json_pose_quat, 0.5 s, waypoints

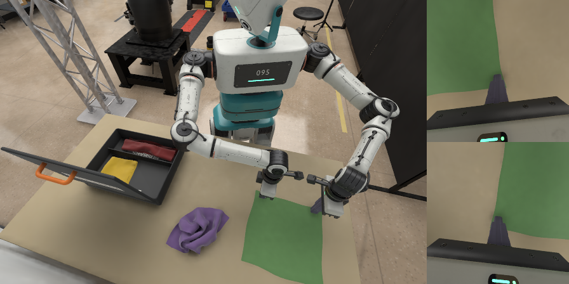R 459 -13 14, 0 0 -100, 92 -39 0, 0. L 541 175 14, 1 0 -100, -92 39 -1, 0. Base. Camera 746 -230 780, -61 4 -79, 10 99 -2
{"right": {"position": [0.459, -0.013, 0.014], "rotation": [0.000, -0.834, -0.551, -0.002], "gripper": 0.000}, "left": {"position": [0.541, 0.175, 0.014], "rotation": [0.004, -0.552, 0.834, -0.001], "gripper": 0.000}, "base": [0.000, 0.000, 0.000]}

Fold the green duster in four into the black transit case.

{"right": {"position": [0.411, 0.005, 0.013], "rotation": [-0.001, -0.830, -0.557, -0.001]}, "left": {"position": [0.490, 0.196, 0.011], "rotation": [0.000, -0.558, 0.830, 0.002]}}
